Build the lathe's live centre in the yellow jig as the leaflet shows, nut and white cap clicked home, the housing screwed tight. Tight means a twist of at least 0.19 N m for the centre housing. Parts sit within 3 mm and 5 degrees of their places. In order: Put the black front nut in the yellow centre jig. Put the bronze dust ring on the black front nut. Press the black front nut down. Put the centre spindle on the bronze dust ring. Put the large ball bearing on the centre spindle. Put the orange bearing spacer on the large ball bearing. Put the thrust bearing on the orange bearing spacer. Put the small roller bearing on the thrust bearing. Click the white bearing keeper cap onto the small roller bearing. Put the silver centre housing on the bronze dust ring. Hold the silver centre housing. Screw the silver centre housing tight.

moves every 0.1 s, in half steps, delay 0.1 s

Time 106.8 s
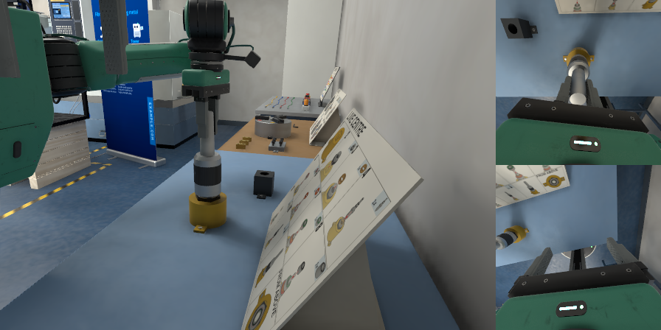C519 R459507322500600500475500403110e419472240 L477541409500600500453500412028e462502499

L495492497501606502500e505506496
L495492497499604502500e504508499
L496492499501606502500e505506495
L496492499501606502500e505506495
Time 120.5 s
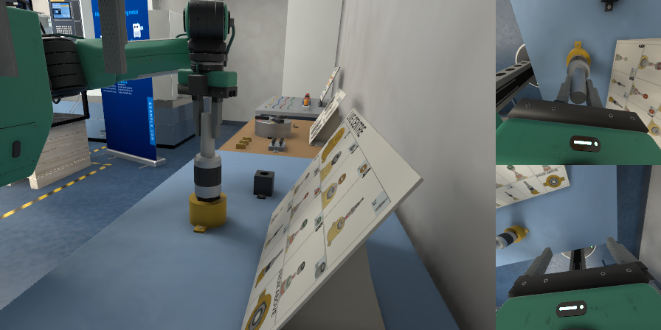C519 R459507322500600500475500403110e419472240 L477541409500600500586500449028e461499500

L498498499501602502500
L498498499501604502500e505504495
L498498499501604502500
L498498499500602500500
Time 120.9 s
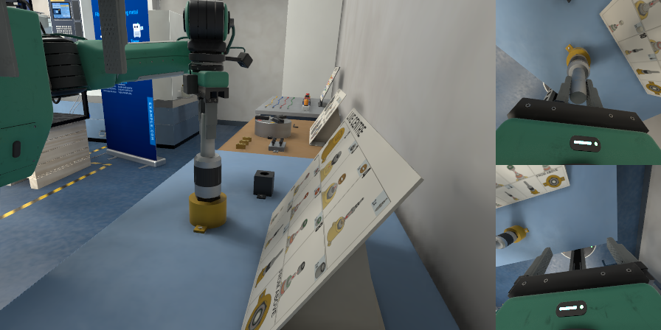C519 R459507322500600500475500403110e419472240 L477541409500600500536500407028e461500500

L498498499500602500500
L498498499500602500500
L498498499501604502500e503500497
L498498499501602502500
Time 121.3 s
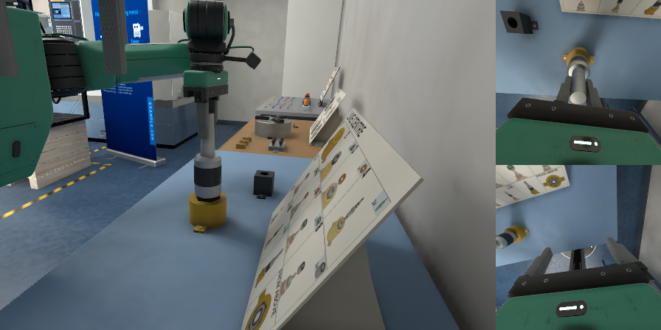C519 R459507322500600500475500403110e419472240 L477541409500600500459500409028e462503499

L498498499500602500500
L498496499500602500500
L498496499501602502500
L497496497501604502500
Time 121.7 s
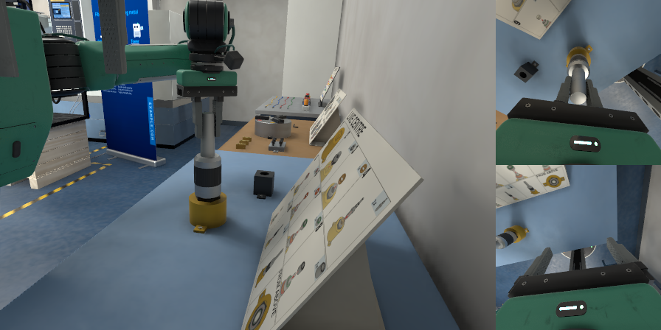C519 R459507322500600500475500403110e419472240 L477541409500600500407500463028e462504499

L497496497501602502500e504504499
L498496499499604502500
L498496499499602502500
L498496499501602502500
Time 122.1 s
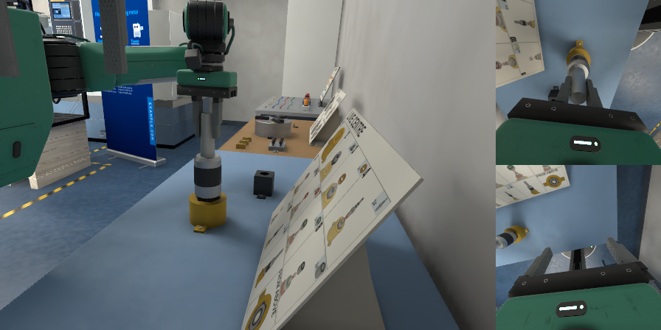C519 R459507322500600500475500403110e419472240 L477541409500600500408500540028e463505499

L498496499501604502500e505502495
L498496499501604502500
L498496499500602500500
L498496499500602500500
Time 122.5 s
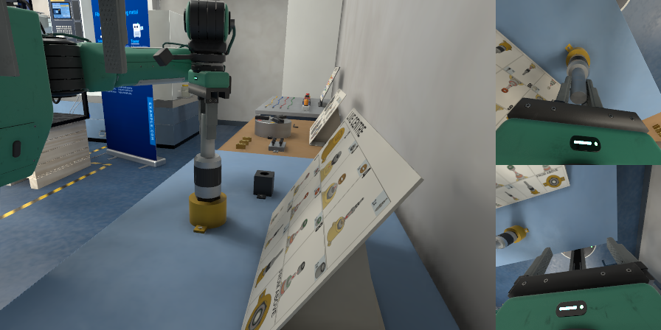C519 R459507322500600500475500403110e419472240 L477541409500600500464500593028e463507499

L498496499500602500500
L498496499500602500500e504504493
L498496499500602500500
L498496499500602500500
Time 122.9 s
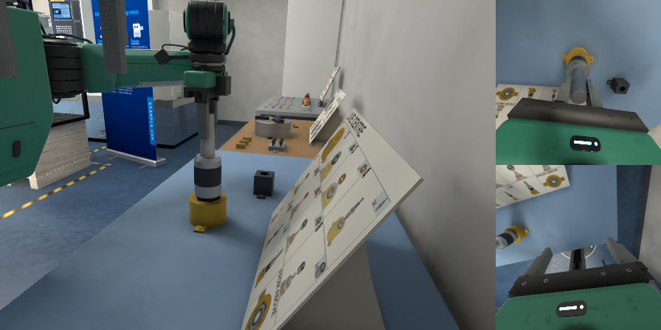C519 R459507322500600500475500403110e419472240 L477541409500600500540500592028e464509498

L498496499501602502500e505504495
L498496499501580502500
L498496499500538500500
hold
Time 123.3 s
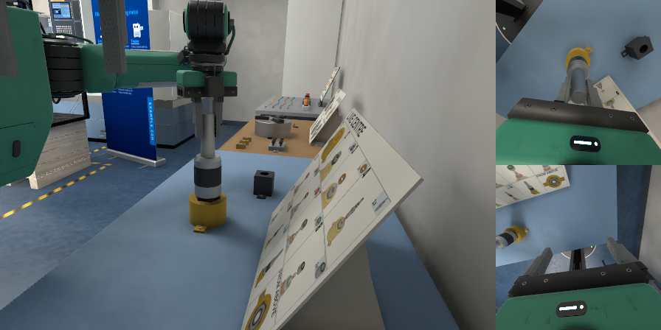C519 R459507322500600500475500403110e419472240 L477541409500600500590500544028e464510498

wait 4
L498494499
hold
hold
L498494499500500500514
hold
hold
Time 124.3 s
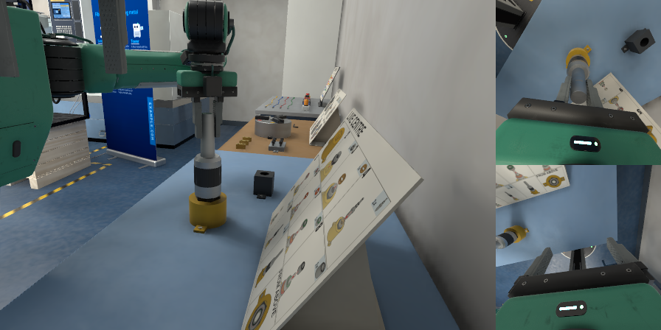C519 R459507322500600500475500403110e419472240 L477541409500600500592500540032e464510498

hold
L498500501500476500500
L498500501500436500500
L498498499500406500500
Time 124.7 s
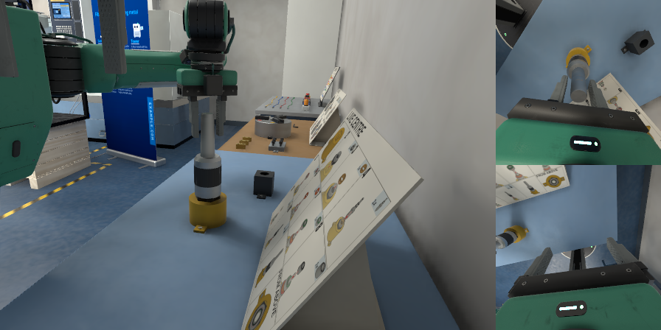C519 R459507322500600500475500403110e419472240 L477541409500600500589500546042e464510498

L498498499499398498500e498488501
L498498499499396498500
L498498501499398498500
L498498501502396499500
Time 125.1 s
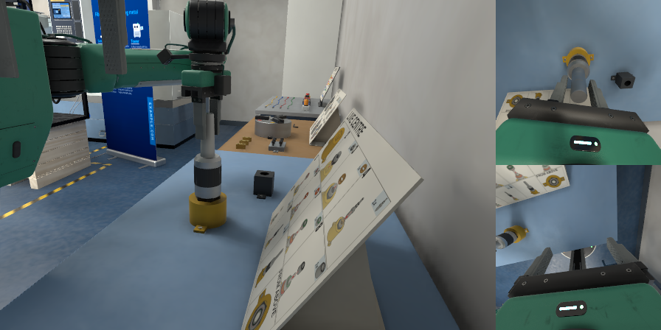C519 R459507321500600500475500403110e419472240 L477541409500600500534500594042e463508498

L498498499502396499500
L498498499499398498500e498488501
L498498499499396498500
L496496501500396500500
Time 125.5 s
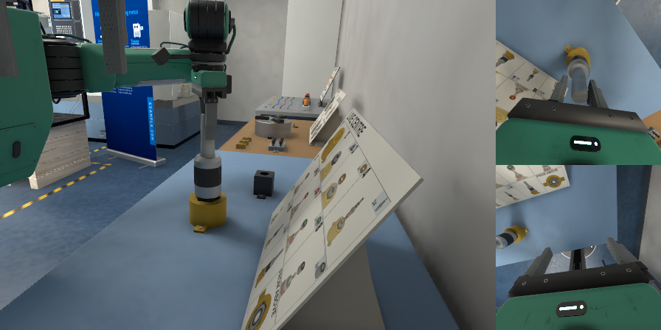C519 R459507321500600500475500403110e419472240 L477541409500600500458500591042e463507498

L498498499500398500500
L498498499501398498500e501490498
L498498499501398498500
L498498499500396500500
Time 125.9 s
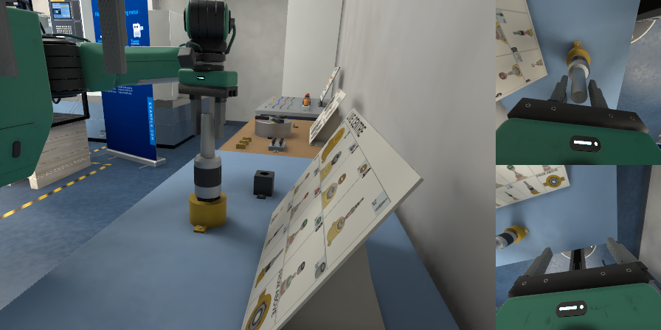C519 R459507322500600500475500403110e419472240 L477541409500600500406500535042e463505499

L498498501500398500500
L498498501499396498500e498492501
L498498499499396498500
L498498499500396500500
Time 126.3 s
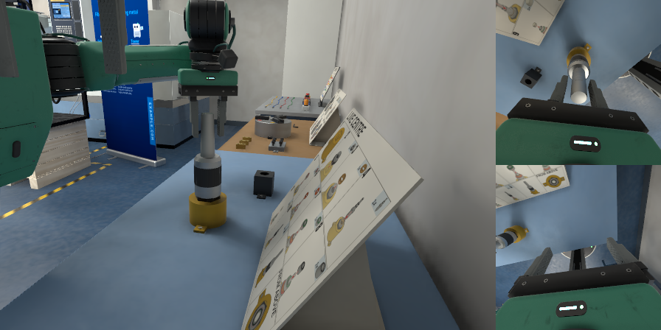C519 R459507322500600500475500403110e419472240 L477541409500600500409500458042e462504499

L498498499500398500500e500492500
L498498499499398498500
L496498501499396498500
L496498501500398500500e498490501
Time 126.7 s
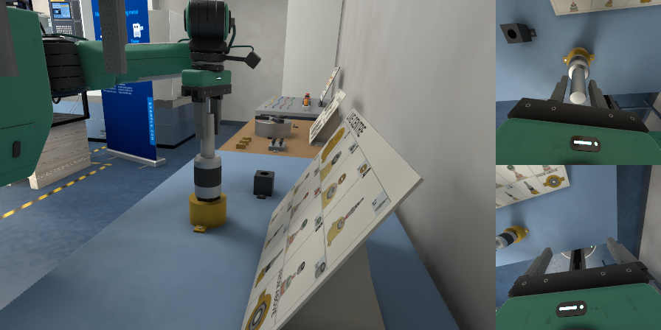C519 R459507322500600500475500403110e419472240 L477541409500600500465500406042e462502499

L498498499500398500500
L499498498499396498500
L498498499499398498500
L498498499500398500500e499490498
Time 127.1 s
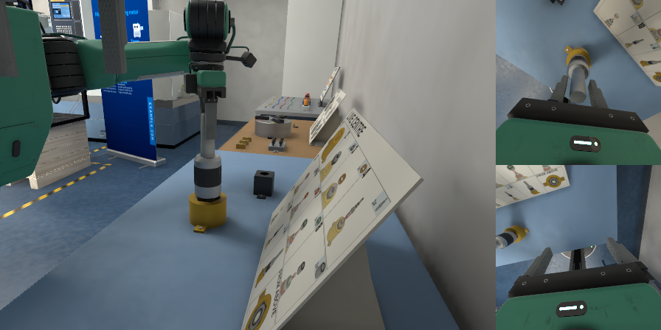C519 R459507322500600500475500403110e419472240 L477541409500600500541500409042e461500500

L498498499500398500500
L498498501501420498500
L496498501500462500500
L498498499500490500500
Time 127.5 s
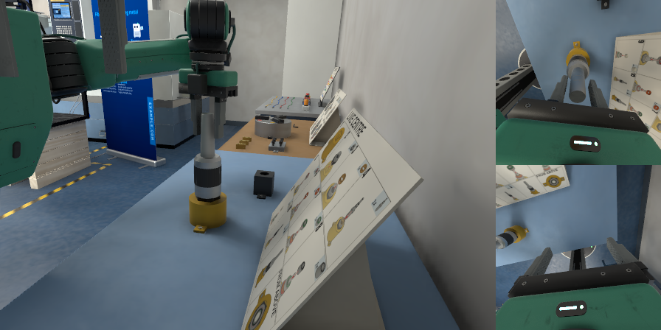C519 R459507321500600500475500403110e419472240 L477541409500600500591500458042e461499500

hold
L498498499500502500460
L498498499500502500460
L498498499500500500469
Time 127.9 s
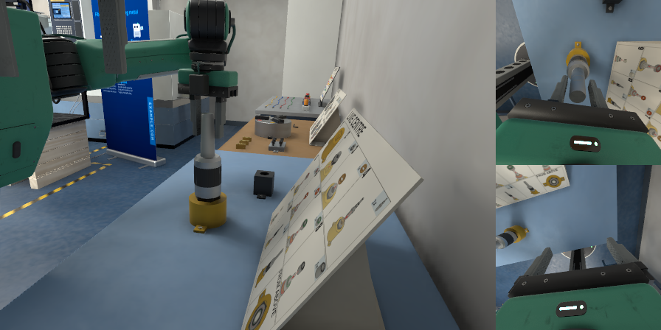C519 R459507322500600500475500403110e419472240 L477541409500600500592500462028e461499500

hold
L498498499499524498500
L498498499500564500500
L499498498500592500500e502506501
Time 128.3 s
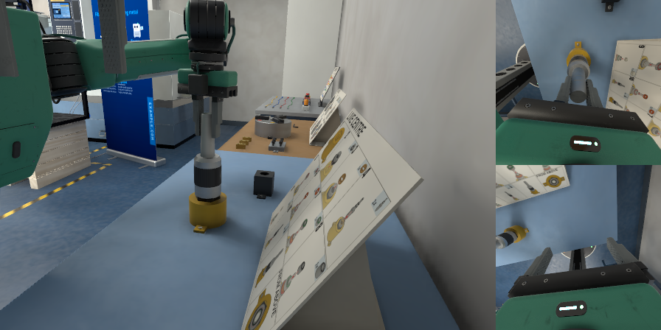C519 R459507322500600500475500403110e419472240 L477541409500600500586500449028e461499499

L498498499500602500500
L499498498500604500500
L499498498501604502500e504506499
L499498498501602502500
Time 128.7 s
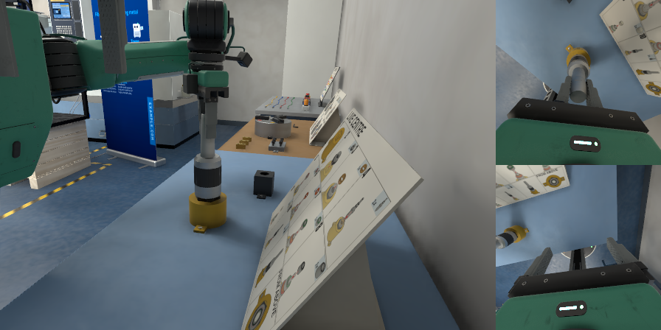C519 R459507322500600500475500403110e419472240 L477541409500600500536500407028e462501499

L499498498500602500500
L499498498500602500500
L499498498500604500500e503504497
L499498498500604500500
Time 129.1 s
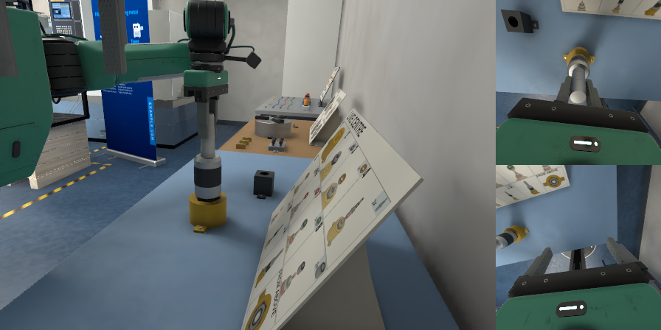C519 R459507322500600500475500403110e419472240 L477541409500600500460500408028e462502499

L498498499500602500500
L498498499501602502500
L499498498501602502500
L498498499499602502500e501504498
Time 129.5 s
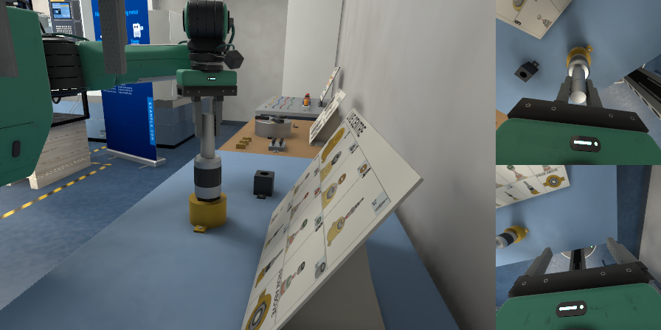C519 R459507322500600500475500403110e419472240 L477541409500600500407500463028e463504499

L498498499499602502500
L498498499501604502500
L498498499501604502500
L498496499501604502500e503502497
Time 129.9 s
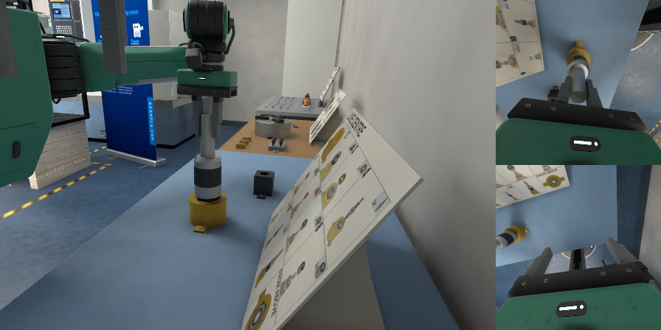C519 R459507322500600500475500403110e419472240 L477541409500600500408500539028e463505499

L498496499501602502500
L498496499501602502500
L499496498501602502500
L499496498500602500500
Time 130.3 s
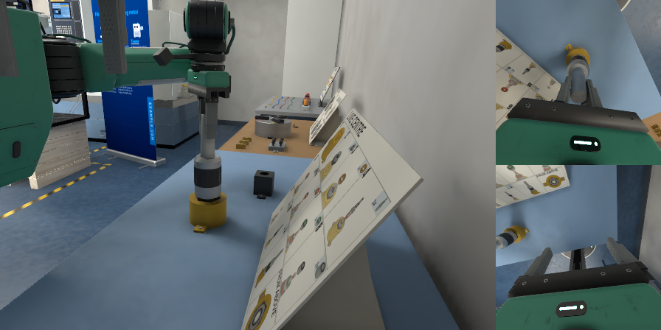C519 R459507322500600500475500403110e419472240 L477541409500600500463500593028e463507498

L498496499500604500500e503504497
L499496498500604500500
L499496498500602500500
L498496499500602500500
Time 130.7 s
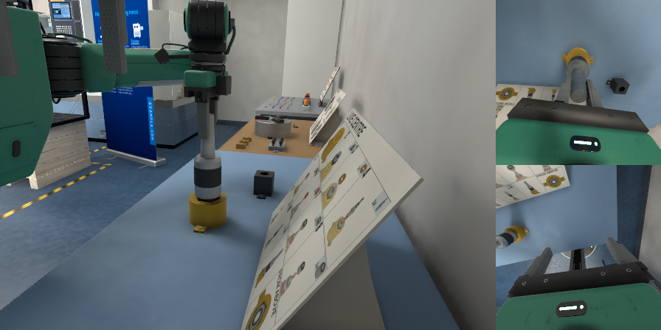C519 R459507322500600500475500403110e419472240 L477541409500600500539500592028e464508498

L498496499500604500500e502506499
L499496498500580500500
L498496499500536500500
hold
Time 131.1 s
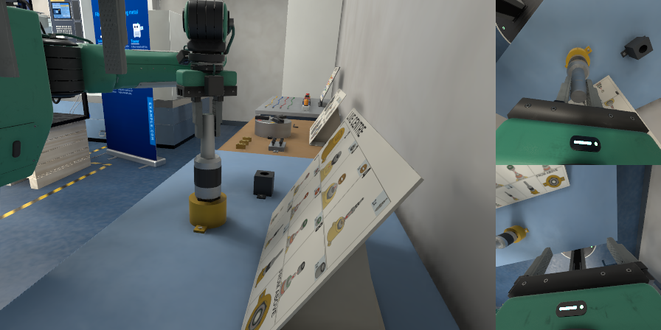C519 R459507322500600500475500403110e419472240 L477541409500600500590499544028e464510498

hold
L499496498500500500514
hold
hold
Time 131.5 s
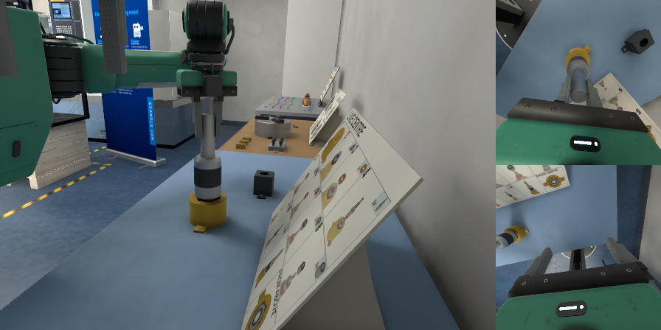C519 R459507322500600500475500403110e419472240 L477541409500600500591499541028e464510498

hold
L496498499500494500500
L496498501500458500500
L496498501500418500500
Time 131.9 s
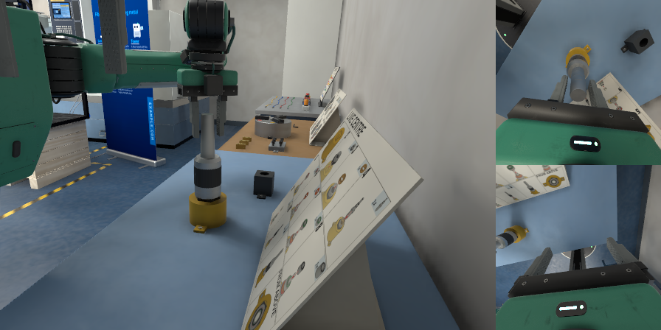C519 R459507322500600500475500403110e419472240 L477541409500600500591500542042e464510497

L498498499500400500500e499490502
L498498499499396498500
L498498499499396498500
L498498499499398498500
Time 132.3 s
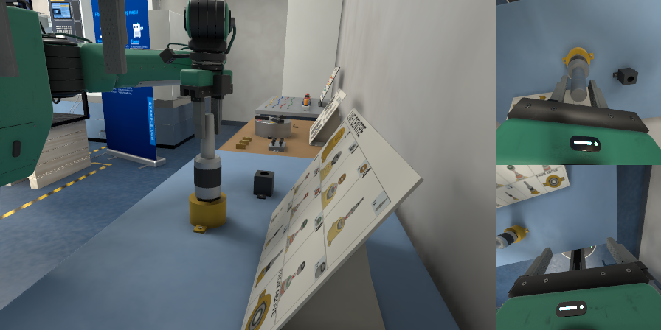C519 R459507322500600500475500403110e419472240 L477541409500600500543500590042e464508498

L498498501501398498500e500490500
L498498501502396499500
L498498499500398500500
L498498499499398498500
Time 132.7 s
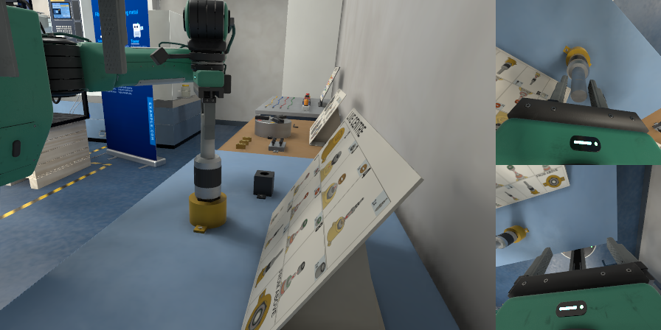C519 R459507322500600500475500403110e419472240 L477541409500600500466500594042e463507498

L498498501499396498500e497490503
L498498499500398500500
L498498499500398500500
L498498499502398499500
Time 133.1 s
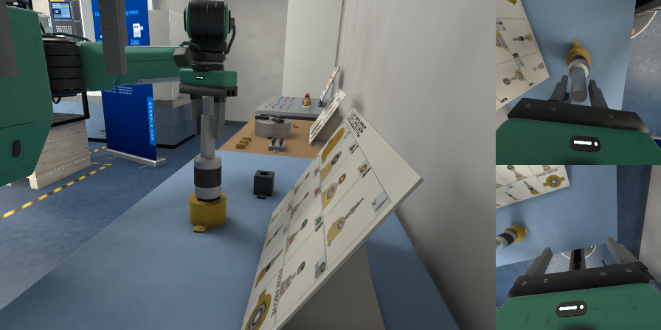C519 R459507322500600500475500403110e419472240 L477541409500600500410500543042e463505499

L498498501501398498500e499490502
L498498499499398498500
L496498499499398498500
L498498499500396500500
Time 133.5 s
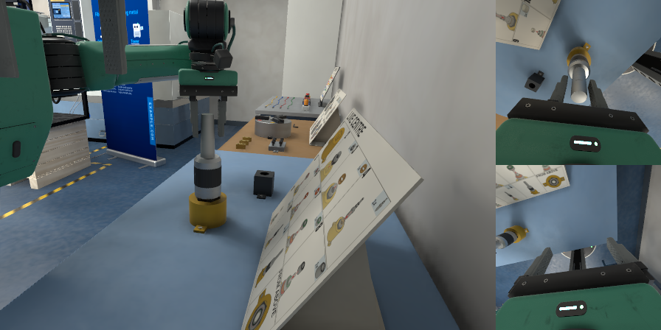C519 R459507321500600500475500403110e419472240 L477541409500600500405500468042e462504499

L498498499500396500500e499490502
L498498499499398498500
L496498501499398498500
L498498501500398500500
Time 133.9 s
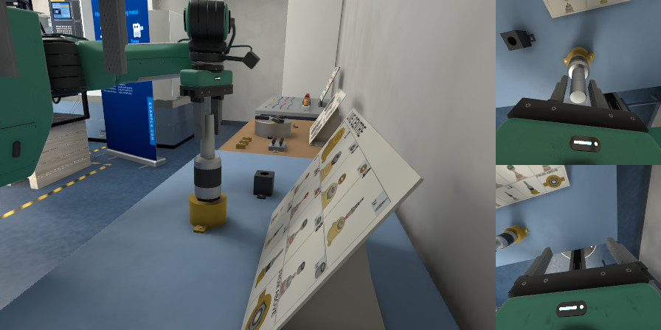C519 R459507322500600500475500403110e419472240 L477541409500600500456500410042e462502499

L498498499500398500500e500490500
L498498499500396500500
L498498499499396498500
L498498499501398498500
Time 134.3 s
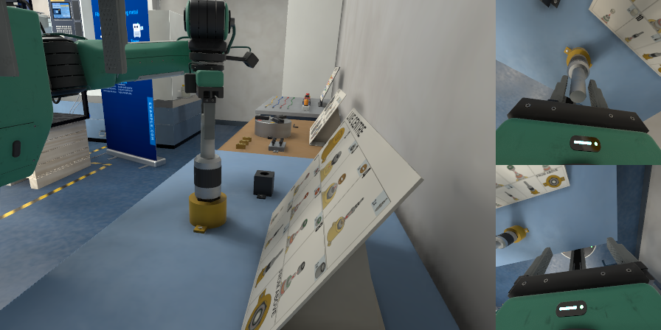C519 R459507322500600500475500403110e419472240 L477541409500600500532500405042e462500500

L498498501502398499500e500490500
L498498501500404500500
L498498499499442498500
L498498499499480498500
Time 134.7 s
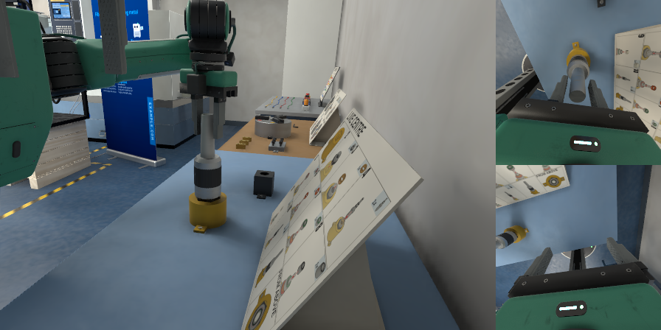C519 R459507321500600500475500403110e419472240 L477541409500600500588500453042e461499500

L498498499
L498498499500500500460
L498498499500500500460
L498498501500500500464
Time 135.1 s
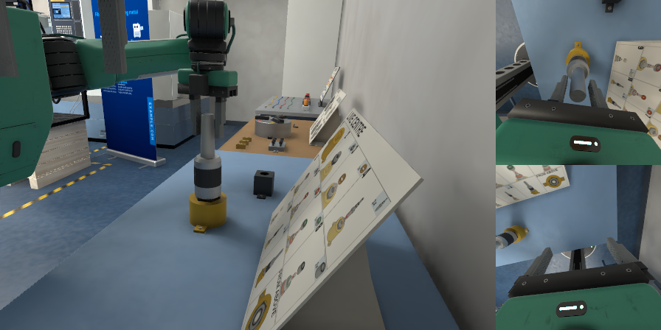C519 R459507322500600500475500403110e419472240 L477541409500600500592500462036e461499500

hold
L499498498500508500500
L499498498500544500500
L498498499500582500500
